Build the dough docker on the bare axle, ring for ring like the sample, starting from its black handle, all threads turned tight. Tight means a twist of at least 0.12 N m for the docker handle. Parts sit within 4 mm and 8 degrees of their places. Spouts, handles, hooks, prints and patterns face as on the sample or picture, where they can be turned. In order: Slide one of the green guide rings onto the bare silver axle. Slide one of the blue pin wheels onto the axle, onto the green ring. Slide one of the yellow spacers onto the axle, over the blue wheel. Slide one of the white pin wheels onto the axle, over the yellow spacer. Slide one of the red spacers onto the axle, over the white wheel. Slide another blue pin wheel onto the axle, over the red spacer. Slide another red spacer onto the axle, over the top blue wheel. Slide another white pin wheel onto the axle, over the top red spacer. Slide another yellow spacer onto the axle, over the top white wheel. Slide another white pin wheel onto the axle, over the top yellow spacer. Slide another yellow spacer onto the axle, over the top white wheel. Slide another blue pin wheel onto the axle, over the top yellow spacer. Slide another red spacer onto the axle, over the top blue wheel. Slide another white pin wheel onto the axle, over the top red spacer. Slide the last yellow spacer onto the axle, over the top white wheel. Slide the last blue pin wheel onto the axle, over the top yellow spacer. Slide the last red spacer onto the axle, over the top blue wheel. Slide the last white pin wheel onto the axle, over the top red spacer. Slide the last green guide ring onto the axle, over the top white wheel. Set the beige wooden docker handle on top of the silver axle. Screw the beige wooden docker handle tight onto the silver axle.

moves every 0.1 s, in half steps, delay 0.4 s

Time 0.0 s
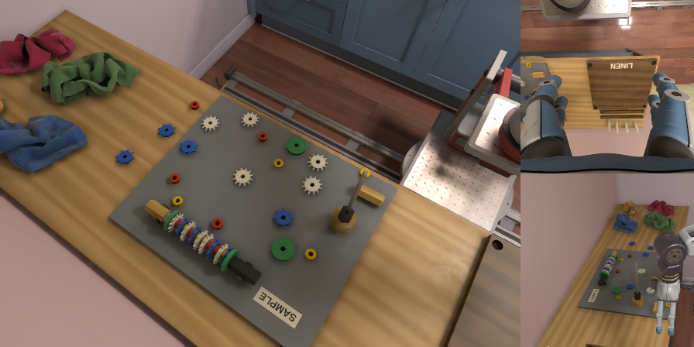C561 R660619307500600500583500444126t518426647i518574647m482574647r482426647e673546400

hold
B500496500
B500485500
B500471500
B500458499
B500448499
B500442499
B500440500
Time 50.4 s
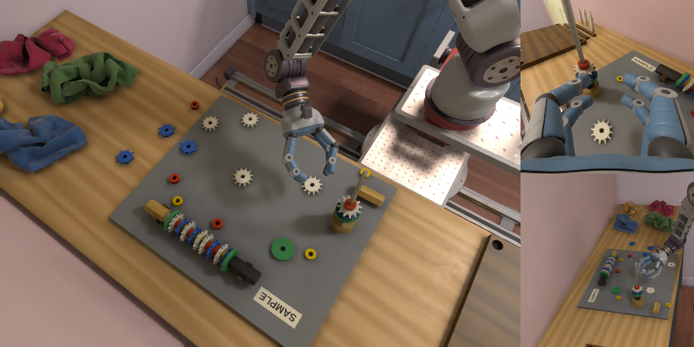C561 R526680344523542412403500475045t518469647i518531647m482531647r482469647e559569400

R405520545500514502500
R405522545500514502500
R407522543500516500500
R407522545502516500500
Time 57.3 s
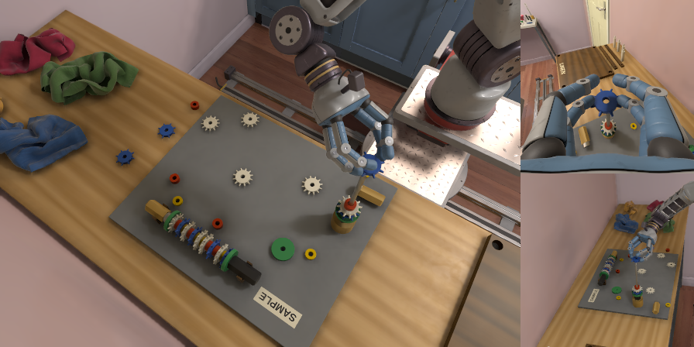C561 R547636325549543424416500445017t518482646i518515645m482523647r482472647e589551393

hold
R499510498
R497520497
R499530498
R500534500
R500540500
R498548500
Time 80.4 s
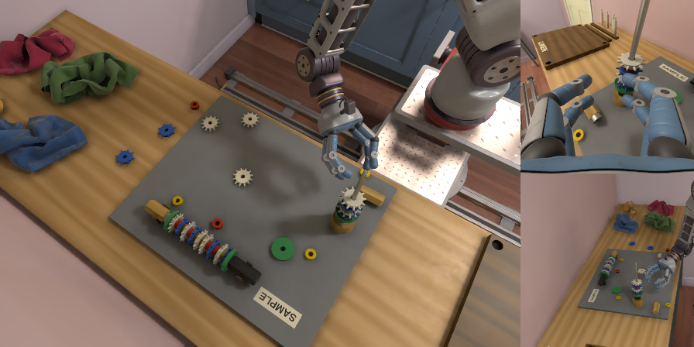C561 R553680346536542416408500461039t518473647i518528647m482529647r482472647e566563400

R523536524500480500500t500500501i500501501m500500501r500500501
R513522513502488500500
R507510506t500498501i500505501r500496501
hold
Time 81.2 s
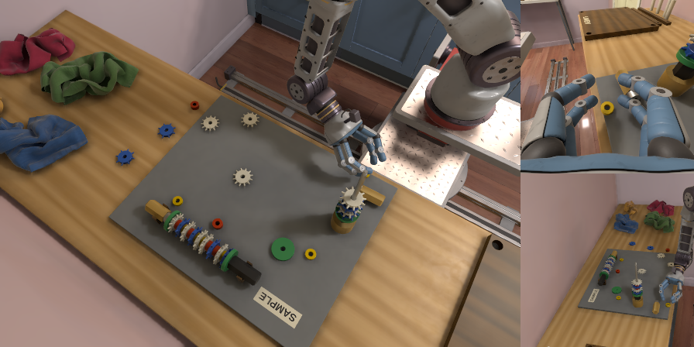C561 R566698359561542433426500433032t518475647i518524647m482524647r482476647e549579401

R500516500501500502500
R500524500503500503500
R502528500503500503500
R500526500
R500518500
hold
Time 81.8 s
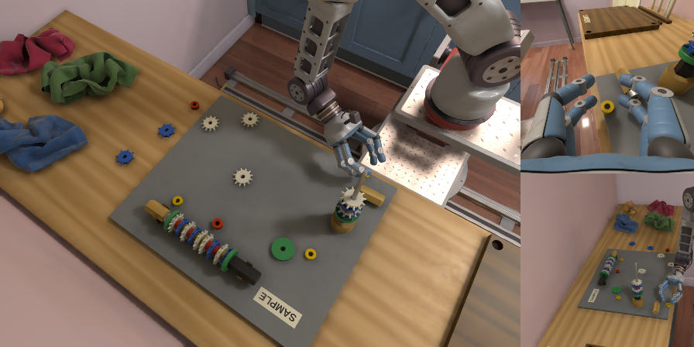C561 R566700359561543433426500433033t518475647i518525647m482525647r482476647e548580401

R500502500
hold
hold
R500502502499500498500t500504500i500497500m500496500r500503500
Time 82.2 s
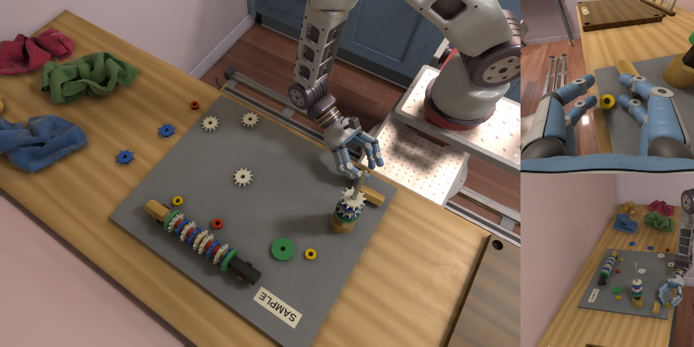C561 R566705359560545434426500433033t518475647i518525647m482525647r482476647e545584401

R498502501497500497500t500507500i500493500m500493500r500507500
R498502500497500497500t500510500i500490500m500489500r500510500
R500502500t500511500i500488500m500487499r500512500
Rt500503499i500496499m500493498r500503499
Rt500501499i500498499m500492497r500502499
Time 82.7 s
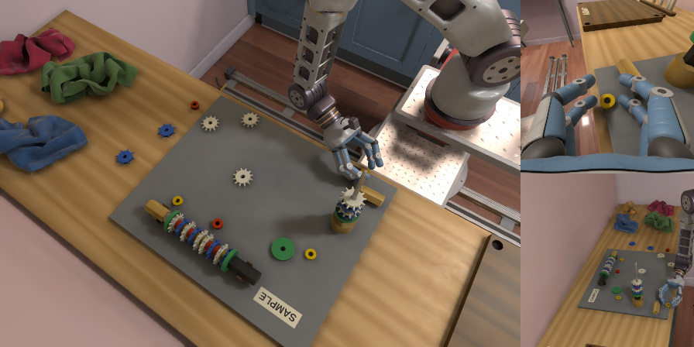C561 R566705359561543433426500433030t518477647i518524647m482525647r482477646e545584401

Ri500501499
Rr500502499
hold
R502500500
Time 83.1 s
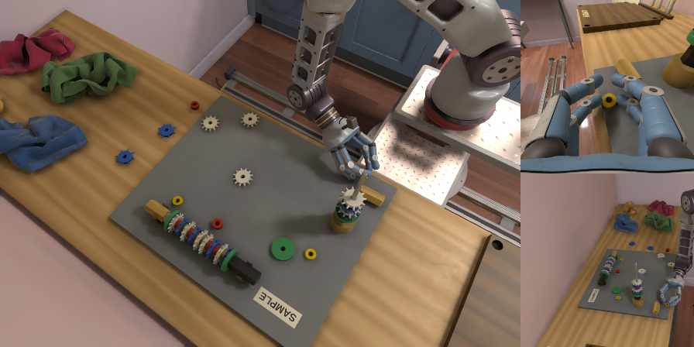C561 R566705359561542433426499433010t518487646i518514646m482522648r482484647e544585402

R502498500
R502494500
R500488500
R500478500
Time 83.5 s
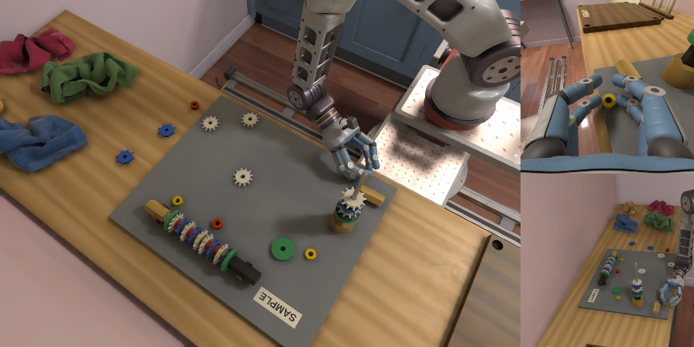C561 R566705359561542433426499433012t518486646i518514646m482521647r482483646e544585402

R500460498
R499442498
R496424493500502500500
R495410488500506500500
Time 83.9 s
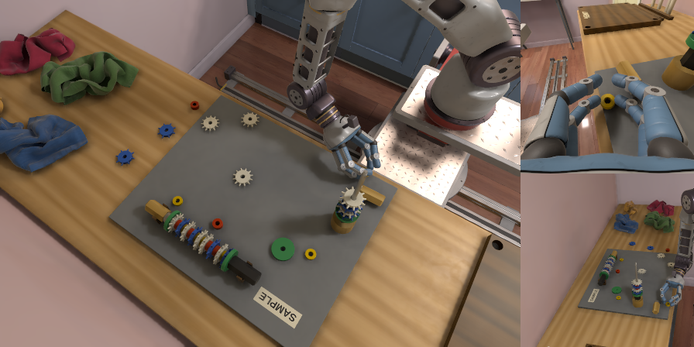C561 R566703359561542433426500433012t518486646i518514646m482519647r482482647e545584402

R492404482500508500500
R487404476500510500500
R485406470499512498500
R482408465499514498500
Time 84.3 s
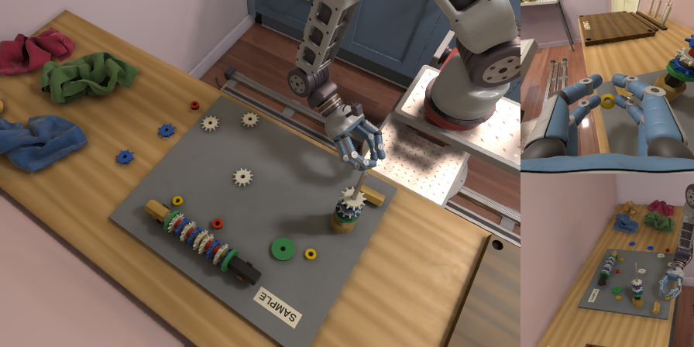C561 R565689358560543432425500434012t518486646i518514646m482519647r482482647e554574401

R479412460498516500500
R477412458498518500500
R474414453498518500500
R475416451498518500500
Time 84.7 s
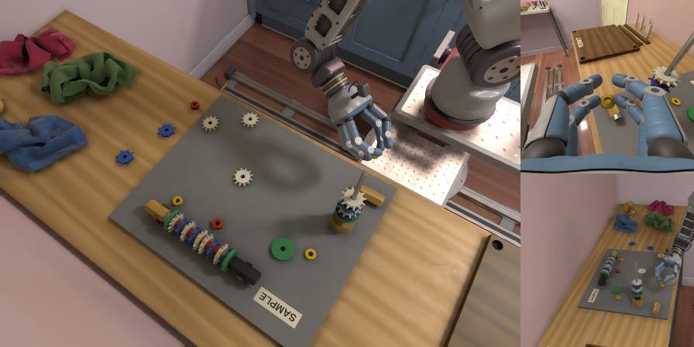C561 R561666351553543427419501441012t518486646i518514646m482519647r482482647e576557400

R471422448498518500500
R470430443500520500500
R470448443500518500500
R471468448498514500500
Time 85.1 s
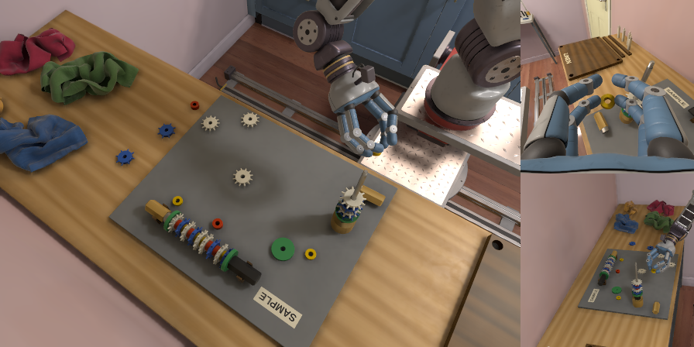C561 R556649342544543421413500451012t518486646i518514646m482519647r482482647e588551399

R476488461498510500500
R487498476498506500500
R494502490
R497502497500502500500
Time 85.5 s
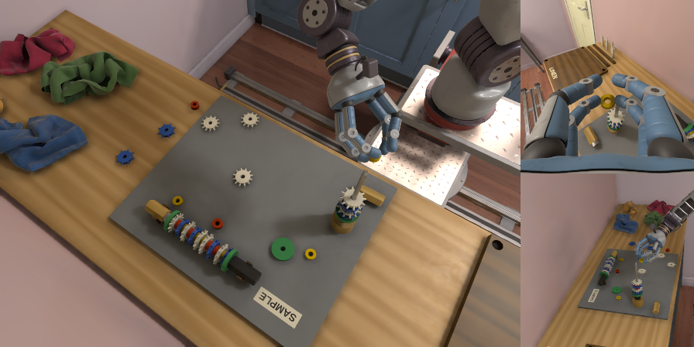C561 R550636330534543416407500463012t518486646i518514646m482519647r482482647e599548398

hold
hold
hold
hold
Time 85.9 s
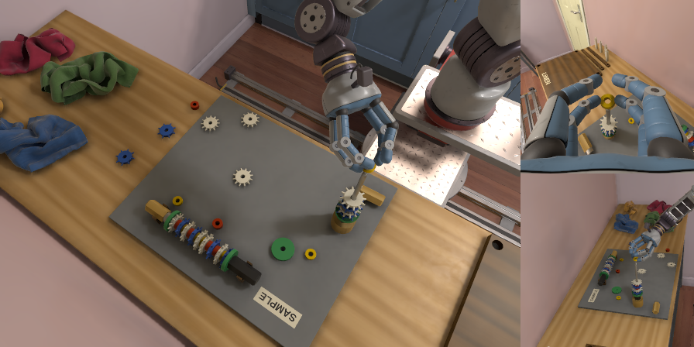C561 R547635325531542415406500466012t518486646i518514646m482519647r482482647e598548396

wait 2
R502510499
R502518499
R500526500
R500532500
R500536500
R502538500
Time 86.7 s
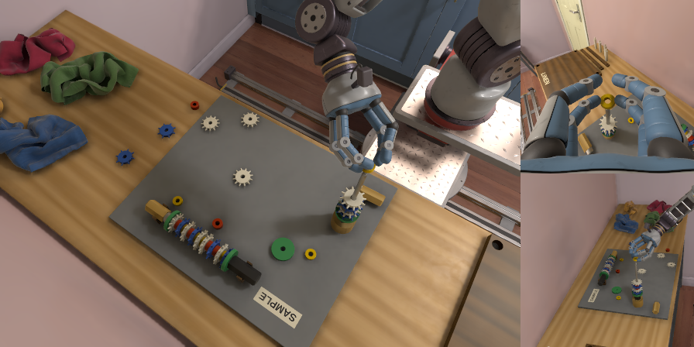C561 R547636325530542415406500467012t518486646i518514646m482519647r482482647e598548396

R500548500
R500562500
R500574500
R500576500
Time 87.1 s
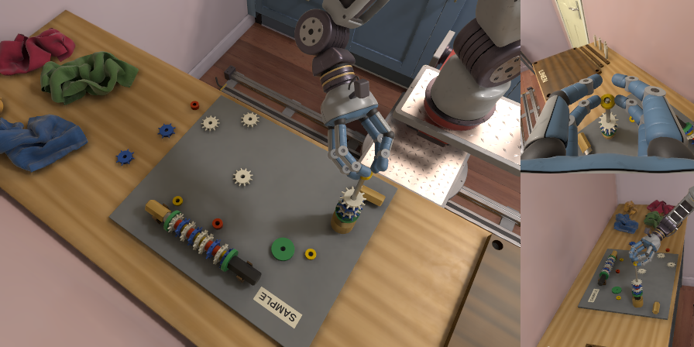C561 R547643325530542415406501467012t518486646i518514646m482519647r482482647e593550395

R500562500
R500544500m500496499
R500530500t500497500i500503500m500498499r500501499
R500520500t500493501i500507501m500503500r500497500
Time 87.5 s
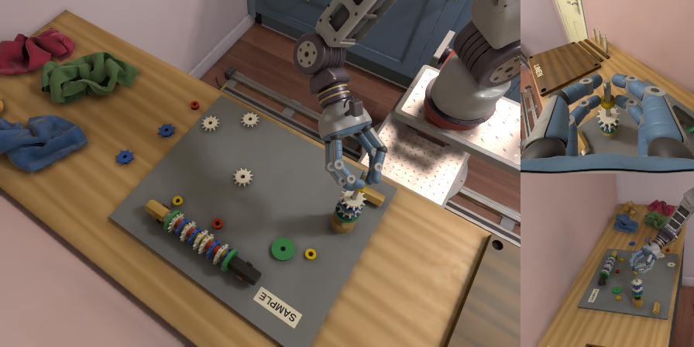C561 R547658325531542415406501467012t518486646i518514646m482519647r482482647e581555392

R500510500t500490501i500509501m500506500r500494500
Ri500508501m500506500r500494500
hold
Rr500498500
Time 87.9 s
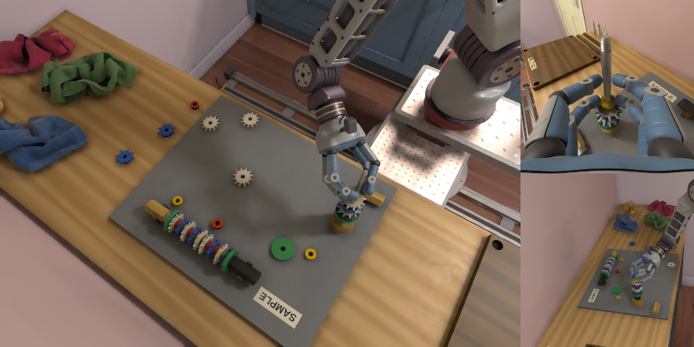C561 R547667325531542415406500467014t518485646i518516646m482519646r482481647e575559390

hold
hold
R498498510
R492496523
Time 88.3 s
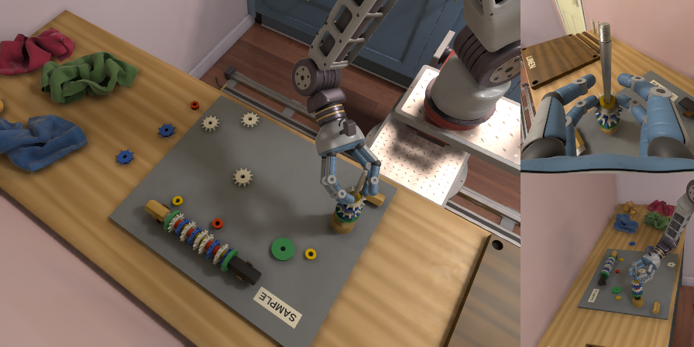C561 R547668325530542415406500467031t518476647i518524647m482525647r482475647e574559390

R481494543
R467498558500502500500t500498500i500501500m500501500r500499500
R447514559500508500500t500495500i500505500m500504500r500495500
R428532551500514500500t500492500i500508500m500508500r500492500
R416544541500516500500m500507500
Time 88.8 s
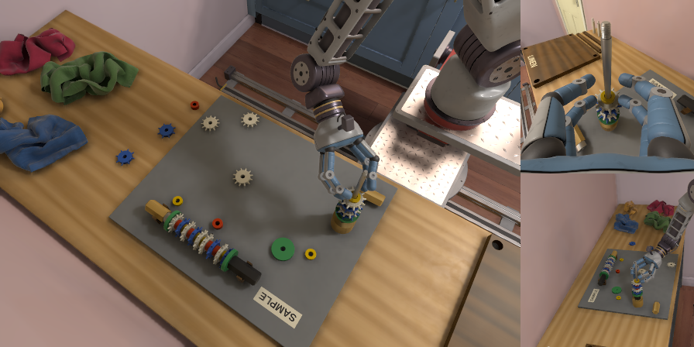C561 R546667328530542415406500467032t518476647i518524647m482525647r482475647e574559391

R413548535500516500500
R412550530500518502500
R412550530500518502500
R412550532502518500500
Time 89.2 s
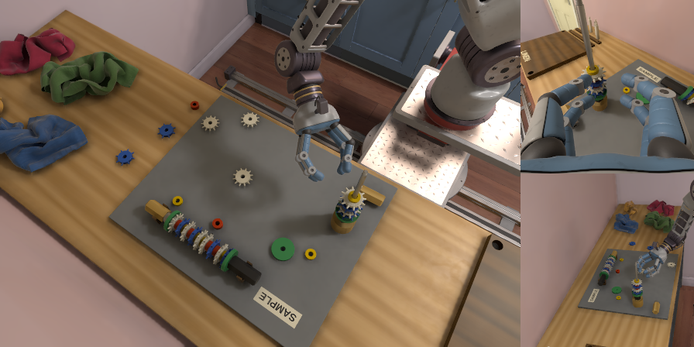C561 R533672340524542413404500473043t518470647i518529647m482530647r482470647e568562398

R412548530502518500500
R414548531500518500500
R416550531500518500500
R426544527500518502500
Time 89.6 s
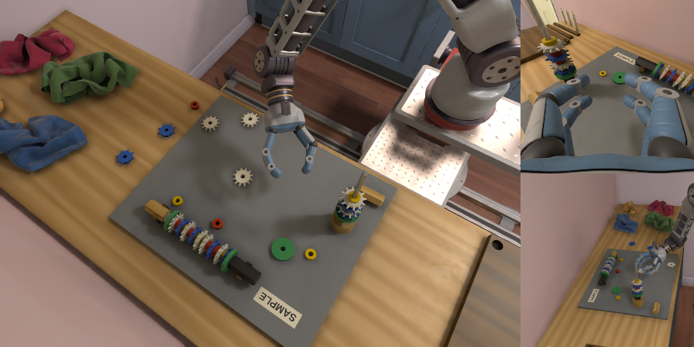C561 R514683347513542410401500485048t518468647i518532647m482533647r482467647e555573403

R437536522500514502500
R455524516500510500500
R473514510500506500500
R489506503
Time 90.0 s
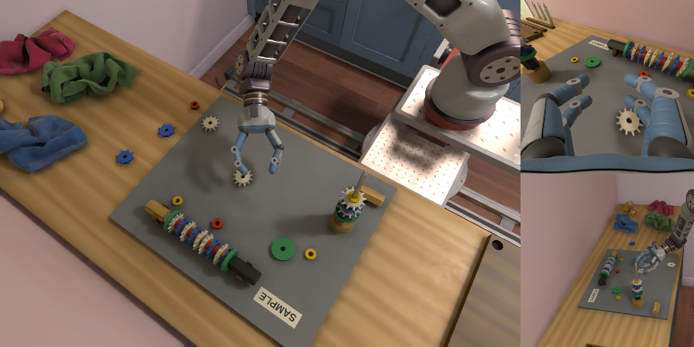C561 R493695354500542409400500500048t518467647i518532647m482533647r482467647e542587409

R498502501502502500500
R500500500
hold
hold
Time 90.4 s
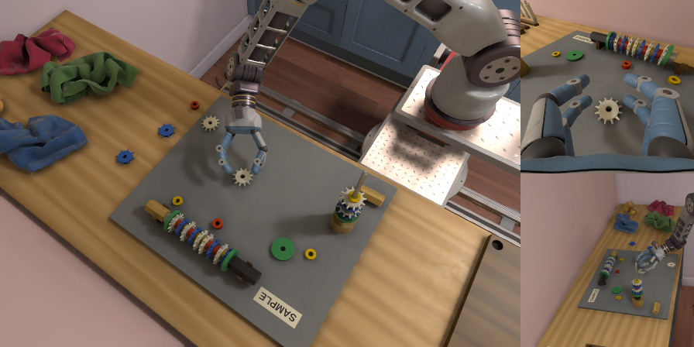C561 R486698357496542409400500505048t518467647i518532647m482533647r482467647e539592410

hold
R500508500
R500516500502500500500
R500526500504502499500
R500532500504502499500
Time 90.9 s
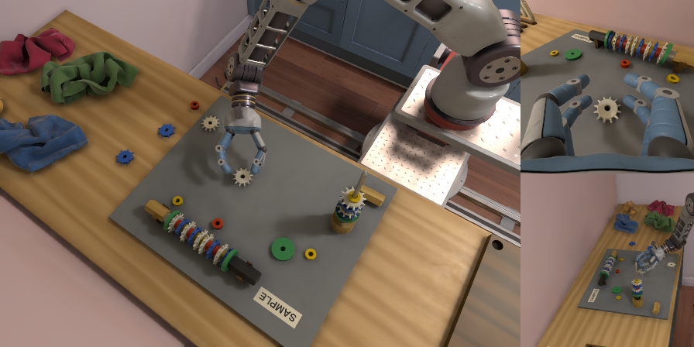C561 R486698357495543410400500505048t518467647i518532647m482533647r482467647e540591410

R500528500
R500518500
R500508500
hold
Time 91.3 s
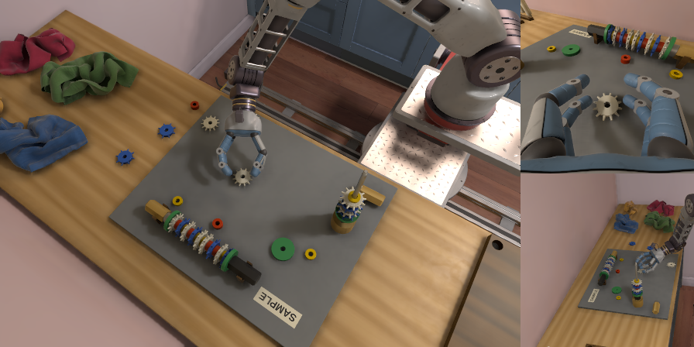C561 R486704357495545411400500506048t518467647i518532647m482533647r482467647e538594410

hold
R500502500
R500504500
hold
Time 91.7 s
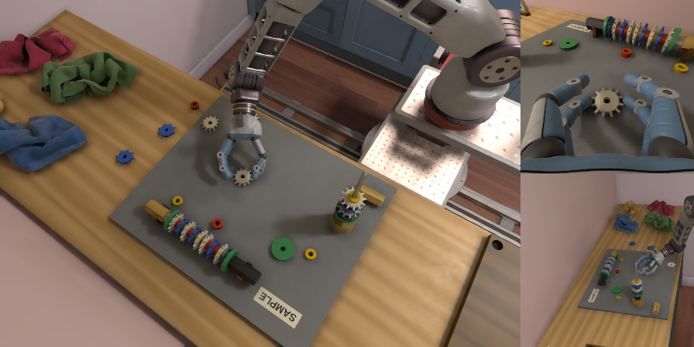C561 R486706357495545411400500506048t518467647i518532647m482533647r482467647e537596410

hold
R502504500498500501500t500504500i500496500m500497500r500503500
R502504500496500501500t500508500i500493500m500493500r500507500
R500502500496500501500t500511500i500490500m500490500r500510500
Rt500506500i500495500m500489500r500512500
Rt500506500i500495500m500501500r500500499
Rt500502499i500498499m500497499r500504499
Rt500505498i500493498m500491497r500509497
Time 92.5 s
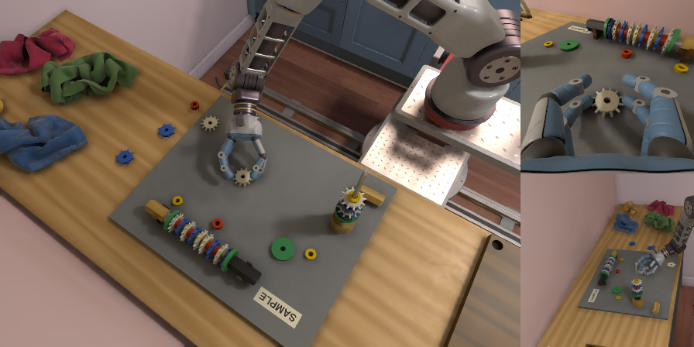C561 R486706357495543410400500506039t518473647i518528647m482530647r482468647e536597410

Rt500505498i500492498m500489497r500511498
R500500500m500489498
R500496500m500490498r500511498
R500488500t500502500i500497499m500489498r500512498
R502476500t500502500
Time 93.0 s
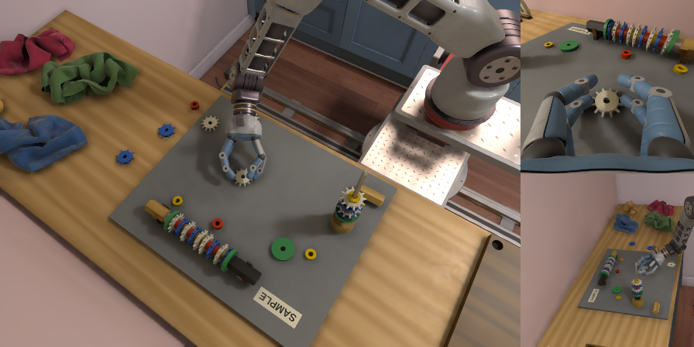C561 R486706357495542409400500506023t518481646i518520646m482527647r482469647e536597410

R507456498500498500500
R514436491
R531424483500496500500
R549418475500494500500
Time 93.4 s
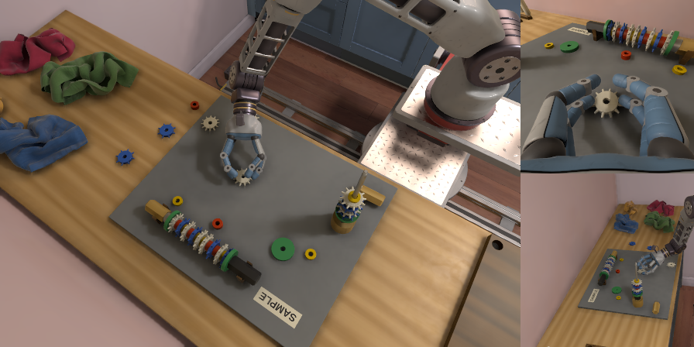C561 R486705357494542410400500506015t518484645i518515645m482526646r482472647e537596410

R557416470500492500500
R559416469500492500500
R559416469500492500500
R559416469500490500500
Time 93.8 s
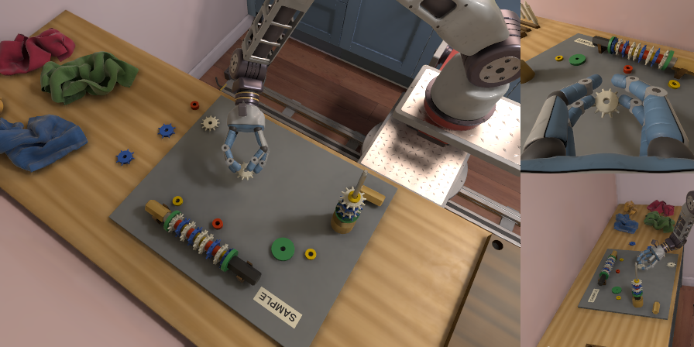C561 R489692355496542409400500505012t518486645i518514644m482526647r482472647e544586409

R559418467500490498500
R559418467499492498500
R561420467498492500500
R564422466500490500500
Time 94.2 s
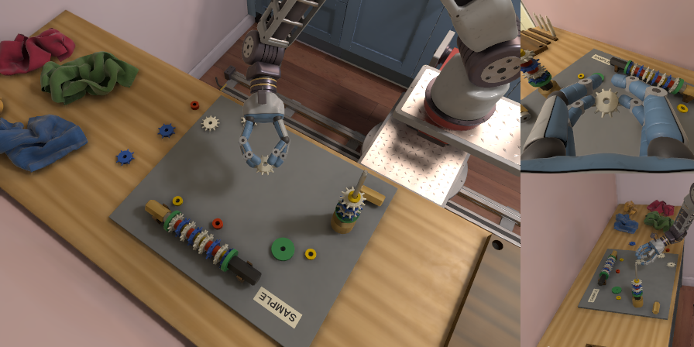C561 R502674348500543410400499499012t518486645i518514644m482526647r482472647e558570405

R566424465500490500500
R571428464500492500500
R575436461498490500500
R578446459498490500500
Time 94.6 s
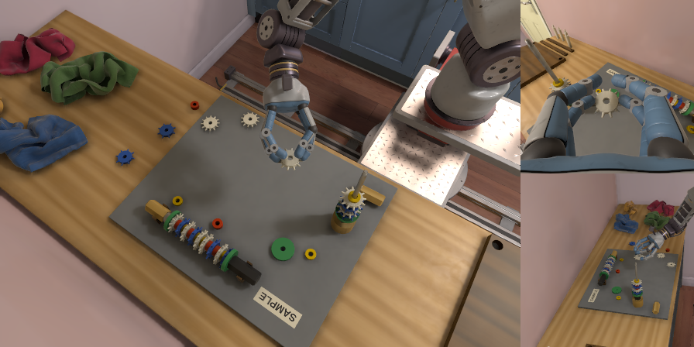C561 R515656341506542410400500493012t518486645i518514644m482526647r482472647e575558401

R573466460500492500500
R566484465500494500500
R547498474
R528502486498496500500
